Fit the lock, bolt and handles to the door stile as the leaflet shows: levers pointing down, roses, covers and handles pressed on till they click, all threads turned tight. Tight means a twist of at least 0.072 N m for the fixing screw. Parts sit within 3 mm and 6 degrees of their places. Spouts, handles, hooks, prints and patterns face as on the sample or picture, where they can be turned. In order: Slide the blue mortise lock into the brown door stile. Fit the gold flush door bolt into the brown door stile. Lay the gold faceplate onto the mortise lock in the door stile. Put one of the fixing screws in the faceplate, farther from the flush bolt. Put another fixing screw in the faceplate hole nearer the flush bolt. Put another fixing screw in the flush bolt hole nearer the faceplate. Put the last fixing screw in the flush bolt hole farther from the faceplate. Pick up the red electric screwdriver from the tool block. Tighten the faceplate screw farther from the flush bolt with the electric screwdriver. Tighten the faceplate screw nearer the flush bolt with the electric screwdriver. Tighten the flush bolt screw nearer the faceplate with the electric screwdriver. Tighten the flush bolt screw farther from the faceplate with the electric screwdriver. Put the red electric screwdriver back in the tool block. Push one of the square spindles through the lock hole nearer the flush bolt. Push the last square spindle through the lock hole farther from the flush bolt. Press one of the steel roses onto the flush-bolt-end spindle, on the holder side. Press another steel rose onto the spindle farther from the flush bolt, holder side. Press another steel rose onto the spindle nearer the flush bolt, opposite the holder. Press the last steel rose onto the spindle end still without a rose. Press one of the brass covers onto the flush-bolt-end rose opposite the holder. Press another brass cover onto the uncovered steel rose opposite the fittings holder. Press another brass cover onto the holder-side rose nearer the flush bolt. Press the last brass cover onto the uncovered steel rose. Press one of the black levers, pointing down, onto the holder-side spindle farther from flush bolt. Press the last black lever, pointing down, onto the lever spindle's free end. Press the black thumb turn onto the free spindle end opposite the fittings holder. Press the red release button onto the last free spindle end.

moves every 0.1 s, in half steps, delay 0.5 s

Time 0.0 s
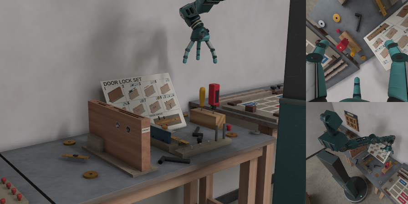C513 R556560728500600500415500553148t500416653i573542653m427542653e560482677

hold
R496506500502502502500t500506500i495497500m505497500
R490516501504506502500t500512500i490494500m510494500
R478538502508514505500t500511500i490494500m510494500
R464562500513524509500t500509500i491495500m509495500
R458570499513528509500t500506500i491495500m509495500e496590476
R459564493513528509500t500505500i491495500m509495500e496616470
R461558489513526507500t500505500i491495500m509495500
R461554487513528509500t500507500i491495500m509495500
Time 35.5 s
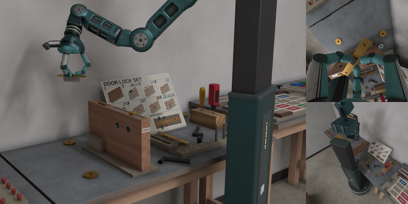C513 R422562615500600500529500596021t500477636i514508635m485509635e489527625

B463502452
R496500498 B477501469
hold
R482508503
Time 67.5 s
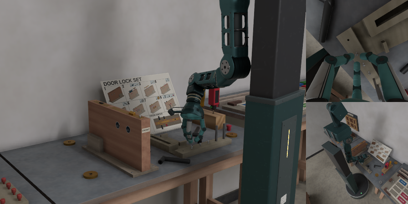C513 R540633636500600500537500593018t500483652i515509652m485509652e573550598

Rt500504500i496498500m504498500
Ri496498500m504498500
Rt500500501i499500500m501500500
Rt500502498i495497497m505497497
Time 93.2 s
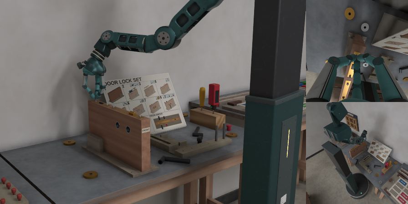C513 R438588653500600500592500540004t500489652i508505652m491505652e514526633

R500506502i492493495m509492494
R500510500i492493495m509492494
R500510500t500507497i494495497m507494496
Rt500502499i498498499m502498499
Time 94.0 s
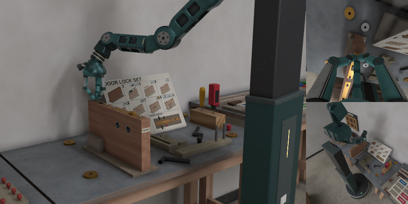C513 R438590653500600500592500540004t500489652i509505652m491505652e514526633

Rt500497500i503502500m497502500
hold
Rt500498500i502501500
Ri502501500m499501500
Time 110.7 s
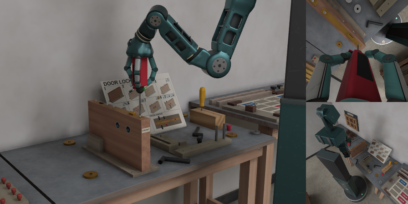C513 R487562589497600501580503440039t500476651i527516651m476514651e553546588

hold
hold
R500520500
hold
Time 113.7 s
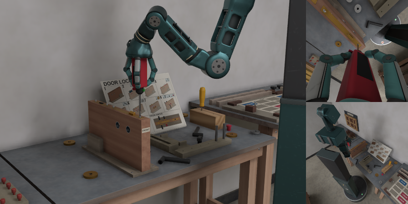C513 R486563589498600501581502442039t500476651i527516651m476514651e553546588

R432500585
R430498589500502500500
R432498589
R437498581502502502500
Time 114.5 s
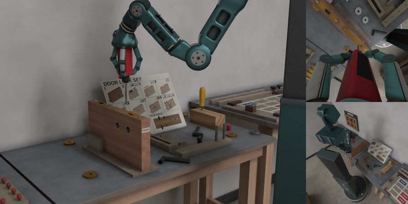C513 R471556609499600501581501441039t500476651i527516651m476514651e538539595

R498504502
R500502498
R502502498
hold
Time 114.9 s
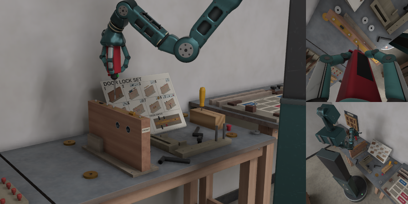C513 R460556623499600501580501440039t500476651i527516651m476514651e530534602

hold
hold
R502506500
R504512500
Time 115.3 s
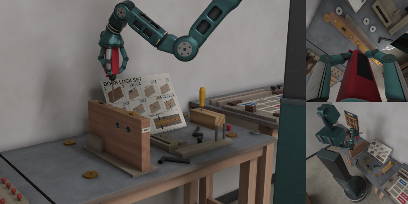C513 R459557625498600501580502440039t500476651i527516651m476514651e530533603

R504518500500500502500
R502516500
R500516500
R500514500
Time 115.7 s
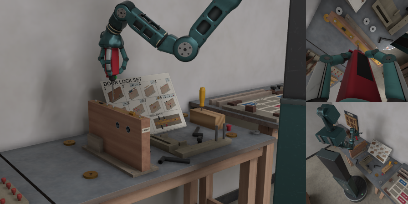C513 R459558625498600501580502440039t500476651i527516651m476514651e530534603

R500514500
R500520500
hold
R500522500
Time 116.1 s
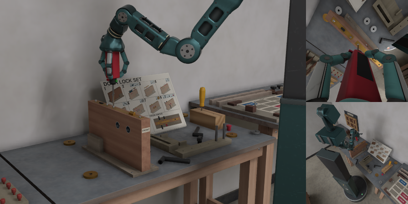C513 R459561625497600501580503440039t500476651i527516651m476514651e532535602

hold
hold
hold
hold
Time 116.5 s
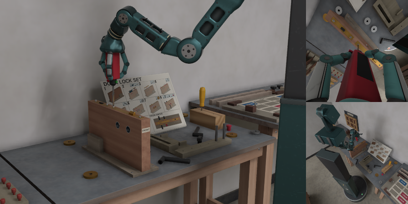C513 R459562625496600501580504440038t500476651i527516651m476514651e532535602

hold
hold
R500520500
hold
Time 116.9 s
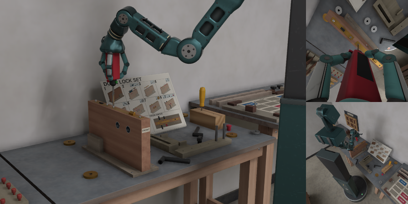C513 R459562625496600501580503440038t500476651i527516651m476514651e532535602

R500520500
hold
hold
R500520500
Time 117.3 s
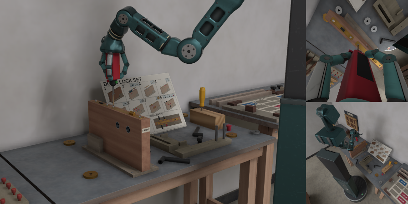C513 R459563625496600501580503440038t500476651i527516651m476514651e532535602

hold
R500520500
hold
hold
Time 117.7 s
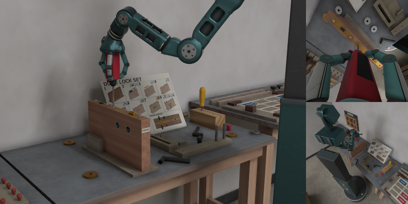C513 R459563625496600501580503440038t500476651i527516651m476514651e532535602

hold
R500520500
hold
hold
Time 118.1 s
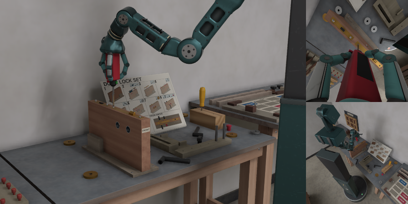C513 R459563625496600501580503440038t500476651i527516651m476514651e532536602

hold
hold
hold
hold
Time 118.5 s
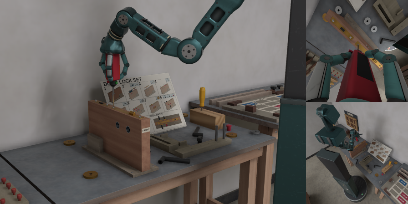C513 R459563625497600501580503440038t500476651i527516651m476514651e533536602

R500518500
hold
R500520502
hold
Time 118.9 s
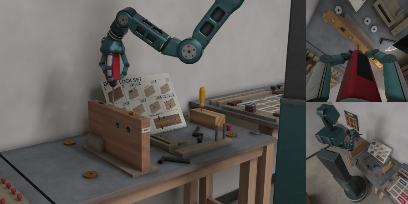C513 R459563625497600501580503440038t500476651i527516651m476514651e533536602

hold
hold
hold
hold
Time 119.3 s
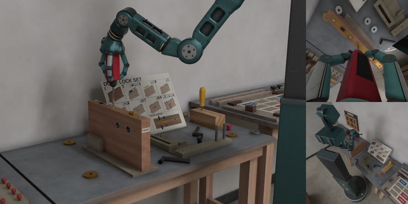C513 R459563625497600501581504441038t500476651i527516651m476514651e533536602

hold
hold
hold
R500514500500502498500
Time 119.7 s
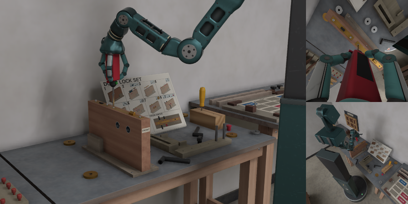C513 R459563625497600501581504441038t500476651i527516651m476514651e533536602

R500508500500500498500
R500500500
R500490500500500498500
R500480500
R500468502
R500454504
R497460510500502500500
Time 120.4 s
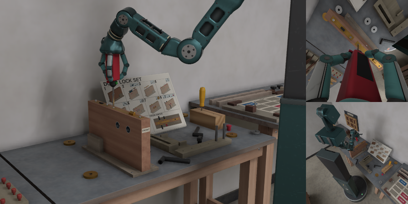C513 R459563625497600501581503442038t500476651i527516651m476514651e533536602

R476474532
R461494549500504500500
R461504547
R474508532
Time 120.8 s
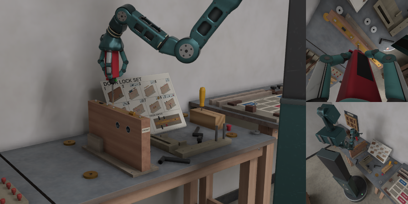C513 R459559625498600501581503442038t500476651i527516651m476514651e531535602

R491506515500500500500
R500504502
R502502498
hold
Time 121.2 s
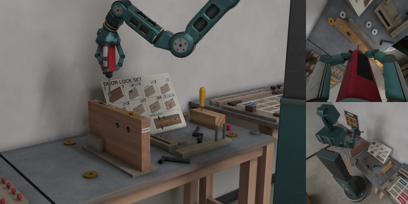C513 R453556632497600501580503440038t500476651i527516651m476514651e526530606

R500500500
hold
hold
hold
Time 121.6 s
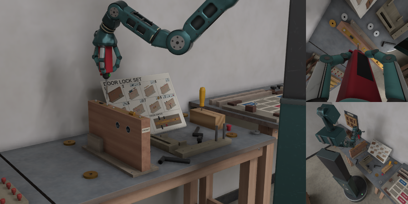C513 R451557635498600501580502440038t500476651i527516651m476514651e524528608

hold
hold
hold
R502498500
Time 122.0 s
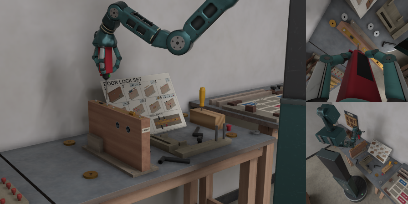C513 R451558635498600501580502440038t500476651i527516651m476514651e524528608

hold
hold
hold
R502506498
R500514498
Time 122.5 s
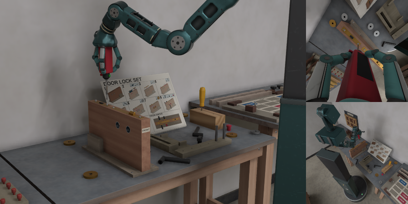C513 R451558635498600501580502440038t500476651i527516651m476514651e524528608

R502518498
R500516498
R502516498
R500514500
R502514500
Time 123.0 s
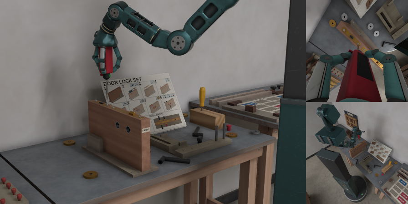C513 R451558635498600501580503440038t500476651i527516651m476514651e525529608

R502520500
hold
R500522500
hold
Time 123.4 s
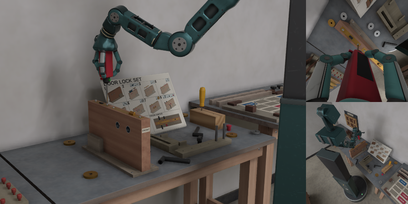C513 R451562634498600501580503440038t500476651i527516651m476514651e526530607

hold
hold
hold
hold
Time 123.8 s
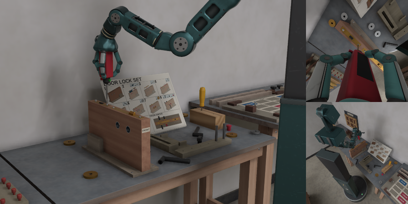C513 R452562634497600501580504440038t500476651i527516651m476514651e526530607

hold
R502522500
hold
hold
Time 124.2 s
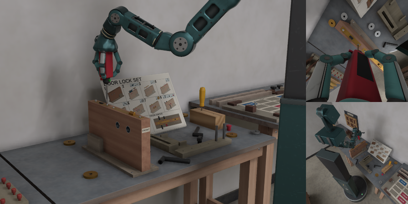C513 R451562634497600501580503440038t500476651i527516651m476514651e526530607

hold
hold
hold
R500520500
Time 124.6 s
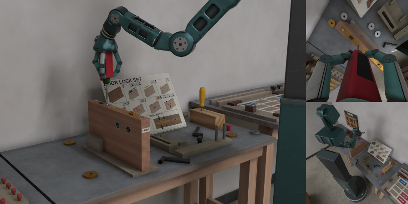C513 R451562634497600501580503440038t500476651i527516651m476514651e526530607

hold
R500520500
hold
R502520500
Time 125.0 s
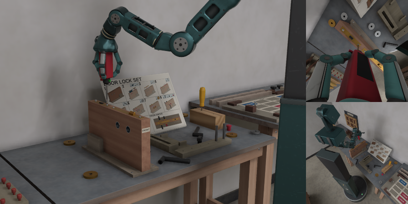C513 R451563634497600501580503440038t500476651i527516651m476514651e526530607

hold
hold
R500520500
hold
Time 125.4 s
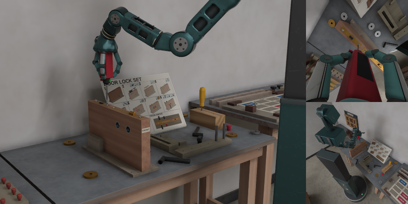C513 R451563634497600501580503440038t500476651i527516651m476514651e526530607

hold
hold
hold
R502518500
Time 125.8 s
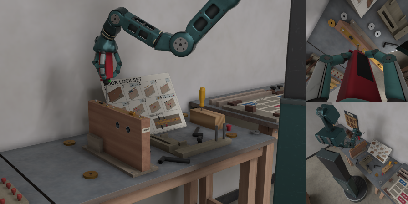C513 R451563634497600501580503440038t500476651i527516651m476514651e526530607

hold
hold
R502520500
hold
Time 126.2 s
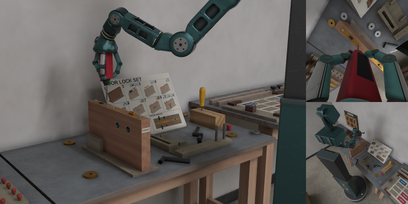C513 R451563634497600501580503440038t500476651i527516651m476514651e526530607

hold
hold
hold
hold
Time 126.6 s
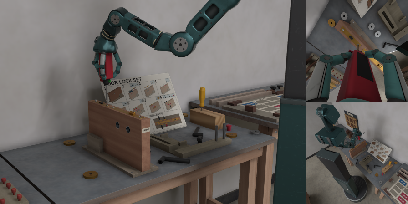C513 R451563634497600502581503441038t500476651i527516651m476514651e526530607

hold
hold
hold
R500514500498502498500
R500508500498500498500
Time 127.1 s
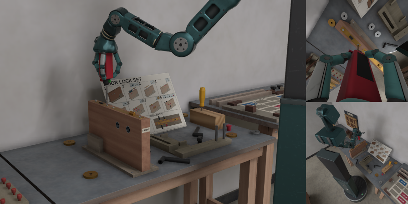C513 R451563634497600502581503441038t500476651i527516651m476514651e526530607

R500500500
R502490500498500500500
R502480500
R502468500
R498452504
R495458510
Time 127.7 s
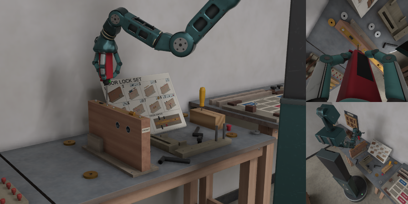C513 R451563634497600501581503442038t500476651i527516651m476514651e526530607

R474474534
R454492559500502498500
R441500574
R443500572500502500500
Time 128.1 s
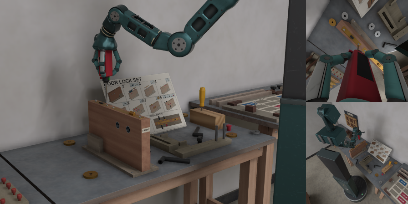C513 R451560635497600501581503442038t500476651i527516651m476514651e526530607

R460502555500502502500
R478504532
R491506511
R496504502
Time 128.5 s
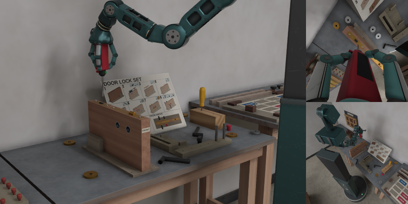C513 R445555643498600500581502441038t500476651i527516651m476514651e520523612

R500504500
hold
hold
hold
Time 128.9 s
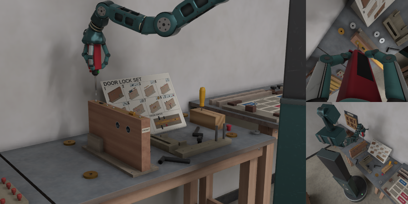C513 R437557653498600500580502440038t500476651i527516651m476514651e513512618

hold
hold
R500506498
R500514498502500500500
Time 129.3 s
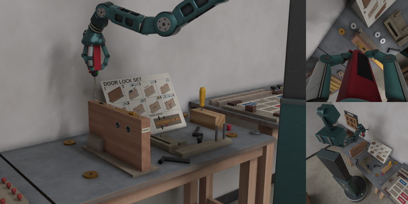C513 R437558653497600500580502440038t500476651i527516651m476514651e513512618

R502518498
R502518500
R502516500
R502514500
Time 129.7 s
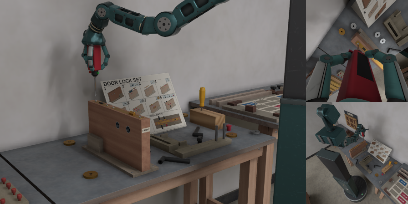C513 R437558653497600500580502440038t500476651i527516651m476514651e513512618

R502514500
R502520500
R500522500
hold
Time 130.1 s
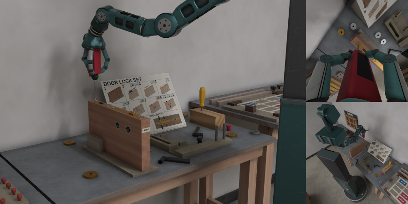C513 R437562653498600501580503440038t500476651i527516651m476514651e514513618

hold
hold
R500522500
hold
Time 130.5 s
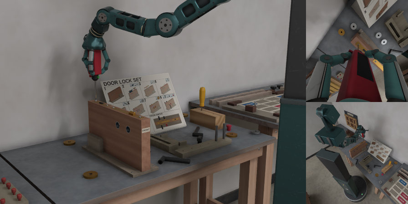C513 R437562652496600501580504440038t500476651i527516651m476514651e514513618

hold
hold
R500522500
hold
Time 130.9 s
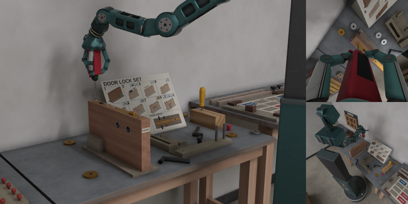C513 R437562652497600501580503440038t500476651i527516651m476514651e514513618

hold
hold
R502522500
hold
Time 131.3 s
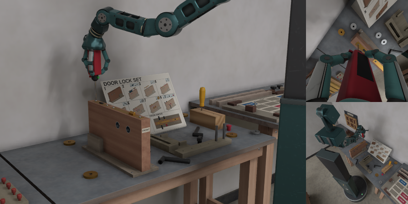C513 R437562652497600501580503440038t500476651i527516651m476514651e514513618

hold
hold
hold
R500522500
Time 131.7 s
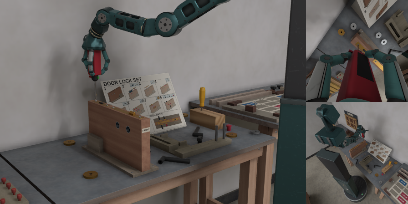C513 R437563652497600501580503440038t500476651i527516651m476514651e514513618

hold
hold
hold
hold
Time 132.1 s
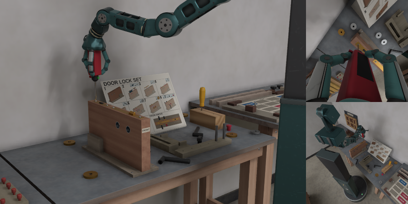C513 R437563652497600501580503440038t500476651i527516651m476514651e514513618

hold
hold
hold
R500520502
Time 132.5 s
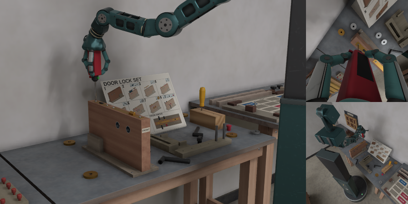C513 R437563652497600502580503440038t500476651i527516651m476514651e514513618

hold
hold
hold
hold
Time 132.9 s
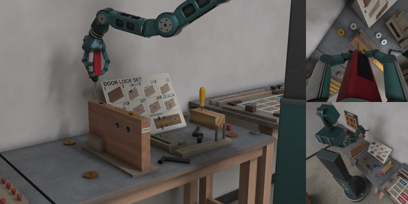C513 R437563652497600501580503440038t500476651i527516651m476514651e514513618

hold
hold
hold
hold
